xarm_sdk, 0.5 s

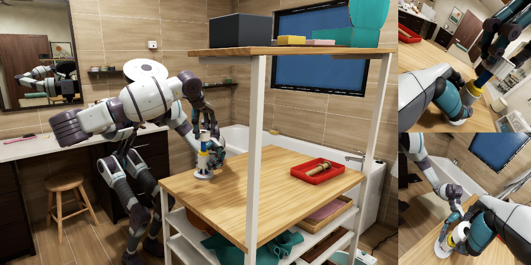R 645 -97 204, 0 0 -100, -3 100 0, 51, tips 21 15 153, 30 87 155, 5 87 155. L 649 -97 65, 1 -91 -40, -100 -1 0, 45, tips 22 -24 153, 30 -89 154, 6 -90 154. Camera 1319 -942 519, -61 74 -28, 77 63 -2
right.set_servo_cartesian([645.0, -97.2, 204.4, -179.7, 0.1, -178.1])
right.set_gripper_position(365)
right.move_thumb(21.1, 15.2, 153.2)
right.move_index(29.5, 86.6, 154.6)
right.move_middle(5.2, 86.6, 154.9)
left.set_servo_cartesian([648.5, -97.3, 65.5, 179.7, -66.2, -89.3])
left.set_gripper_position(323)
left.move_thumb(21.9, -24.2, 153.1)
left.move_index(30.2, -89.3, 154.4)
left.move_middle(6.0, -90.4, 154.3)

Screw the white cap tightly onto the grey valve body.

right.set_servo_cartesian([642.4, -99.7, 139.4, -179.8, 0.4, -151.7])
right.set_gripper_position(257)
right.move_thumb(21.8, 44.1, 148.2)
right.move_index(29.1, 69.9, 150.5)
right.move_middle(5.7, 75.0, 151.6)
left.set_servo_cartesian([648.6, -97.2, 65.5, 179.6, -66.2, -89.2])
left.set_gripper_position(220)
left.move_thumb(24.4, -50.2, 147.1)
left.move_index(30.0, -73.3, 151.3)
left.move_middle(5.6, -81.5, 152.2)
